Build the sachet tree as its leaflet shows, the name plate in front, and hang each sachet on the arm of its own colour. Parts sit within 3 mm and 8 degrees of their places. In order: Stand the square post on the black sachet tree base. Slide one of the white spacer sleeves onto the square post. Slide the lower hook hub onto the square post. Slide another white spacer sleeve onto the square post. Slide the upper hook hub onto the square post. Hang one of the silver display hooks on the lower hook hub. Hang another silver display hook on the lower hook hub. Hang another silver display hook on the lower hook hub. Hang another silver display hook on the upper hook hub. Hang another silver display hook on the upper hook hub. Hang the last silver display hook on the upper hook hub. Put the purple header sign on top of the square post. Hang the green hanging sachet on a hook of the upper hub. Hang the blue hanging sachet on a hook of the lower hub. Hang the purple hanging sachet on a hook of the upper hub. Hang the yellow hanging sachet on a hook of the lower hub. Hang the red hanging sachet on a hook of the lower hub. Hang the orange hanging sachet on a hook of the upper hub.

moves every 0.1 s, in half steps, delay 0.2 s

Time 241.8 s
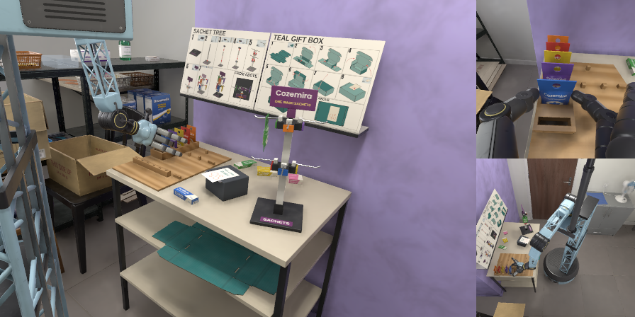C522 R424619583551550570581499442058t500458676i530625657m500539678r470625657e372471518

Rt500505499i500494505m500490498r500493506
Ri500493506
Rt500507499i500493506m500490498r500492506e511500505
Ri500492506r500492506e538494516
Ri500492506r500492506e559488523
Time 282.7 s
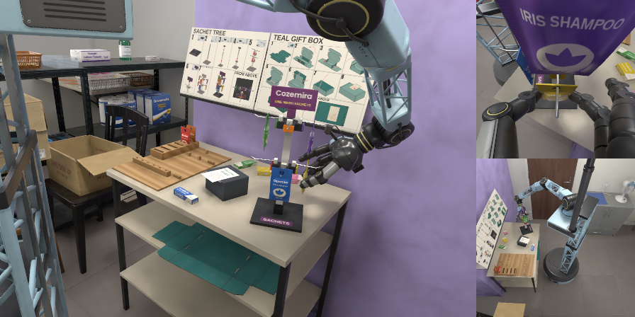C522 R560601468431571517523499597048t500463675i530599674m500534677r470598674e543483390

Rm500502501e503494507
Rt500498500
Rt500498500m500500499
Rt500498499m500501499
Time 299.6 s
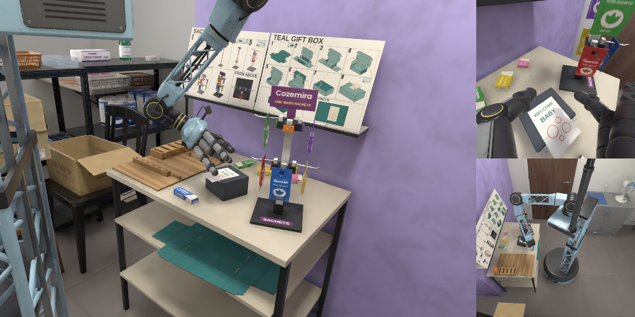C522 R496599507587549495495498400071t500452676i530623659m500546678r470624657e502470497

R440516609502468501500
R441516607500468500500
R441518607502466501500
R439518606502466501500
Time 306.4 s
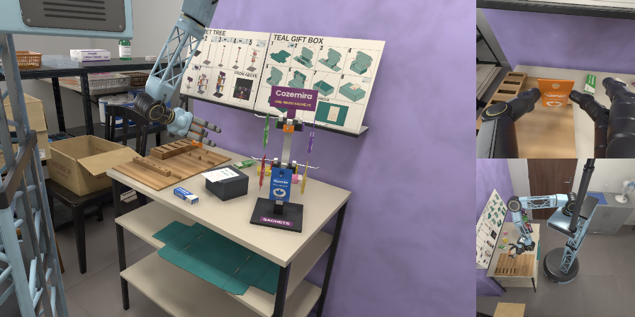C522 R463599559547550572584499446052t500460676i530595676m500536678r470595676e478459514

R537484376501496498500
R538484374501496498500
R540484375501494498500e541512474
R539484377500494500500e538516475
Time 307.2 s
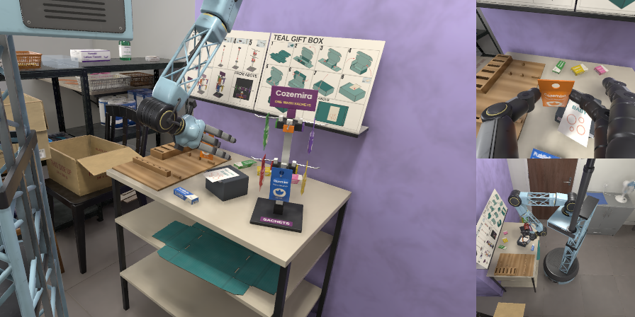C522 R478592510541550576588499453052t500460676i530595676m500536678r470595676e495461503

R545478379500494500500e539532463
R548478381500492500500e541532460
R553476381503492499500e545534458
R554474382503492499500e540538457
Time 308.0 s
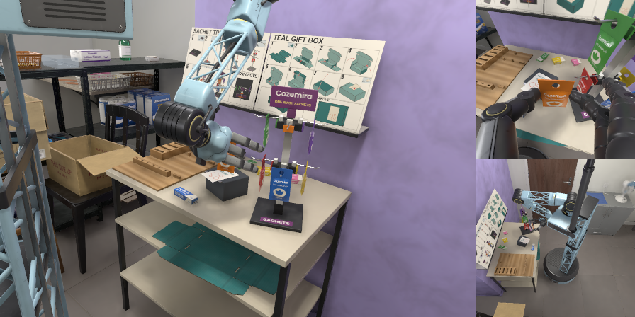C522 R498582463533550580593499463052t500460676i530595676m500536678r470595676e511471489

R592452420500490500500
R600448437500488500500
R602448459501490498500
R597452478501492498500e538396436
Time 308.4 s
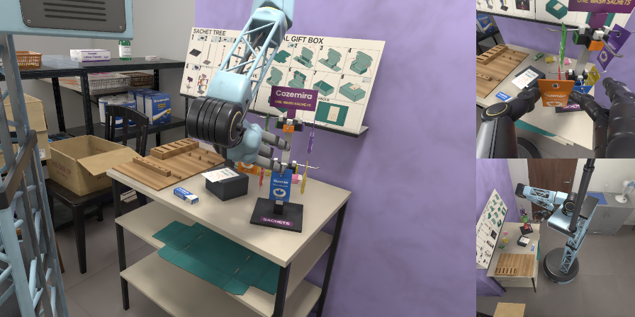C522 R515573445526550582595500470052t500460676i530595676m500536678r470595676e522467476

R580462488e540384421
R555472493e528408437
R526488498e511452469
hold
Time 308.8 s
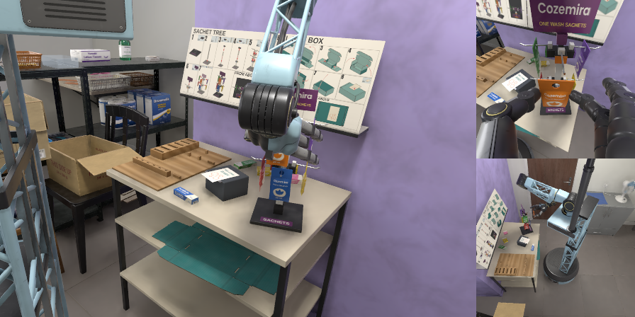C522 R532564441522549584597500474052t500460676i530595676m500536678r470595676e529449464

R502498501500498500500
hold
R500500500
hold
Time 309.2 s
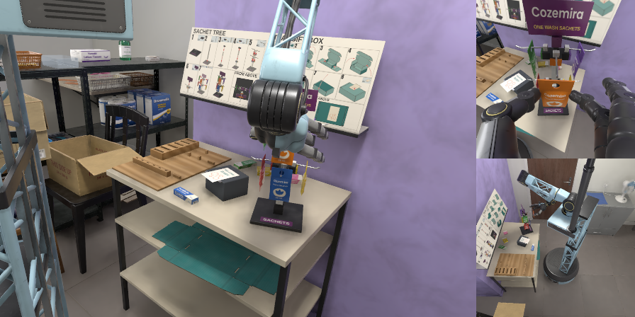C522 R534563441522549584597499475052t500460676i530595676m500536678r470595676e530444460

hold
R502498504e501490496
R503498509499498502500e502478487
R507498519499494502500e504462476
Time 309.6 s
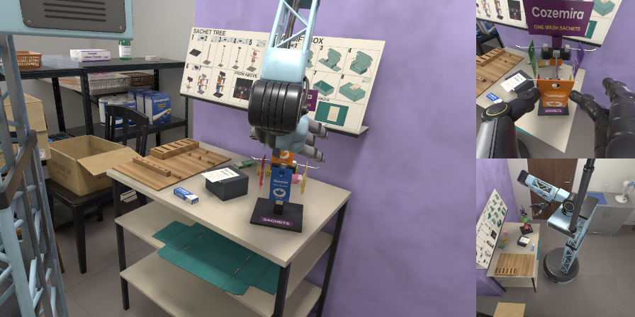C522 R534563441522549584597499475052t500460676i530595676m500536678r470595676e530444460

R511500524499492502500e504454476
R511502527499494502500e503458473
R509504530e499472487
R506506535
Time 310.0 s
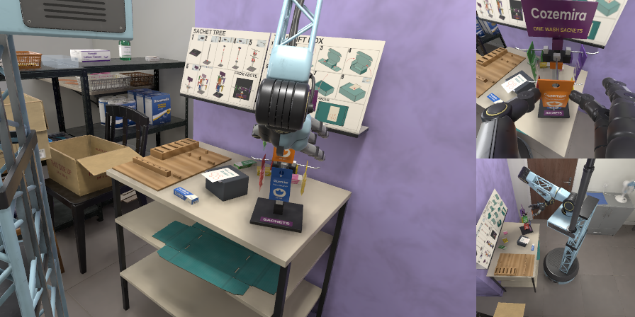C522 R536563445518550585598500479052t500460676i530595676m500536678r470595676e531437456

R508504539
R506504538
R507504529
R505502518
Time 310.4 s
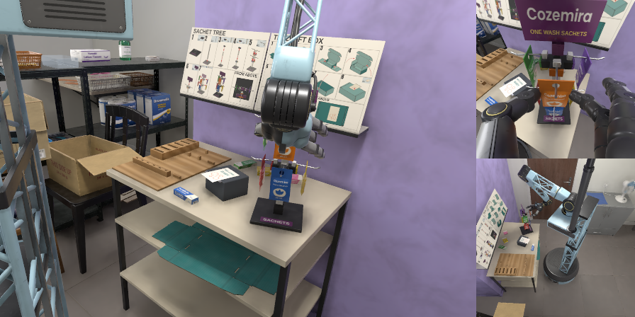C522 R537564452517550585598501479052t500460676i530595676m500536678r470595676e530433456

R502502508
R499502504
hold
hold
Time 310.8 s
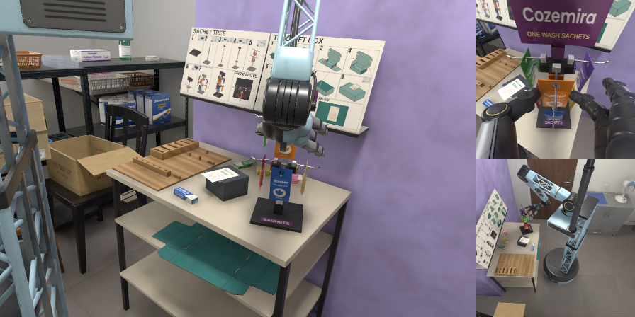C522 R538565455518550585598501479052t500460676i530595676m500536678r470595676e529432458

hold
Rt500503499m500496499
Rt500501500m500499500
Rt500499500m500501500
Rt500499500
Rt500498500m500501500
hold
R499498497t500495500i500502499m500505500r500502499
Rt500491500i500516492m500509500r500515492
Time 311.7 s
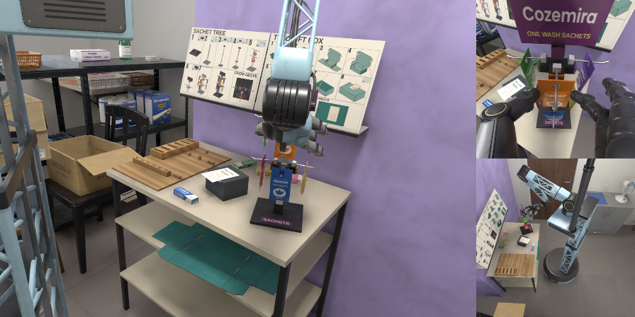C522 R538565456518550585598501479056t500458676i530595676m500538678r470595676e529432458

R498498489t500492500i500519489r500517491
R495496482t500496500i500518489m500504500r500516490
R494494469i500512491r500516489
R492492461t500501500i500512491r500513490e510506485
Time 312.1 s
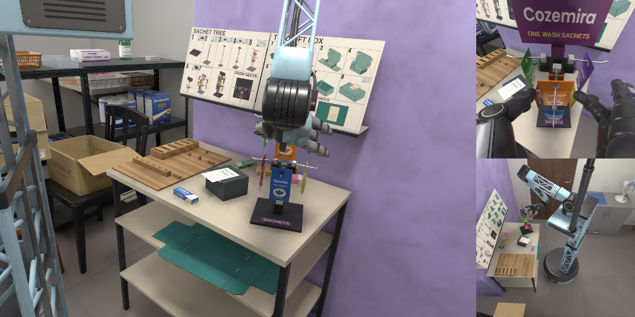C522 R538565454518550585598501479071t500451676i530610669m500546678r470609669e529432458

R490494450i500509493r500510492e515514474
R488496442i500506495e518520469
R488498432r500504496e526516447
R487500429i500501499e532496416
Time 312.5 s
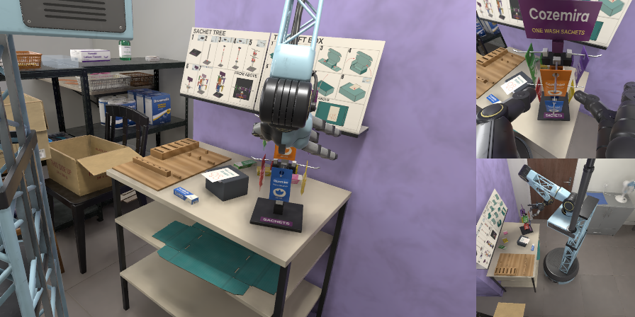C522 R536563446518551584598500479071t500451676i530623658m500546678r470621660e531433454

R489502433i500502498e530494415
R491500441r500503497e520508441
R493500460500498500500e512512472
R494500479
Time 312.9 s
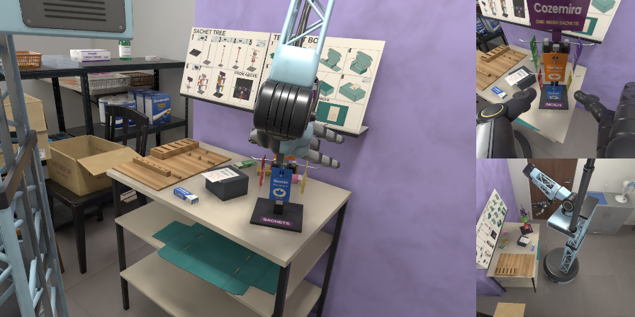C522 R534563432518550585598500479071t500451676i530623659m500546678r470621660e537434440

Rr500503497
R499502494
hold
R500500500r500503497
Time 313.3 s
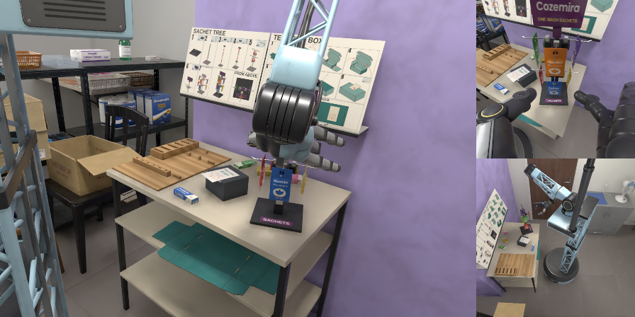C522 R533563428517550585598500480071t500451676i530623659m500546678r470620661e538436436

hold
Rr500503497
Rr500503497
Rr500503497
Rr500503497
Rr500504496
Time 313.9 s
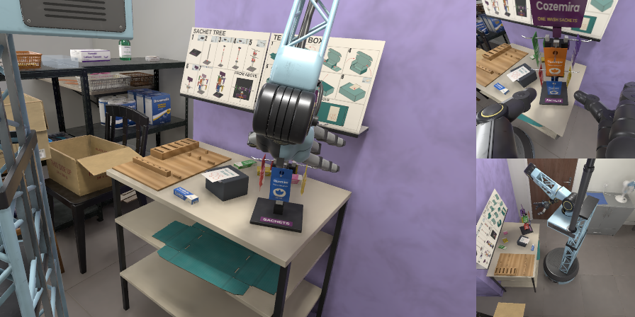C522 R533564428517550585598500480071t500451676i530623659m500546678r470617663e538436436

hold
Rr500506495
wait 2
Rr500505496
Rr500505496
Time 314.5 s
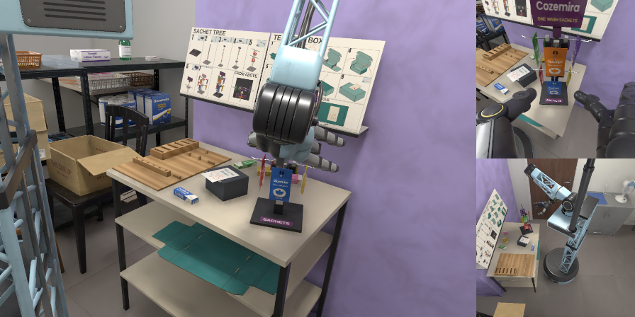C522 R533564428517550585598500480071t500451676i530623659m500546678r470617664e538436436

Rr500505496
Rr500505496
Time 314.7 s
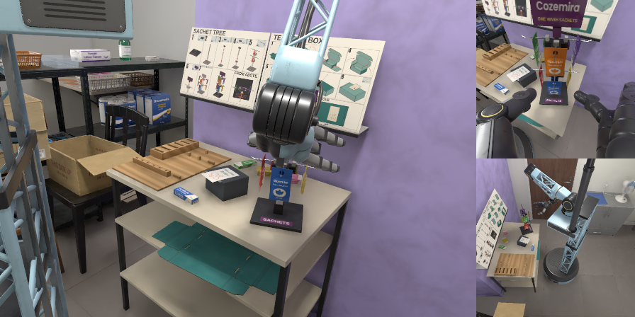C522 R533564428517550585598500480071t500451676i530623659m500546678r470618663e538436436

hold
hold
hold
Rr500502498
hold
hold
hold
Rr500503497
done
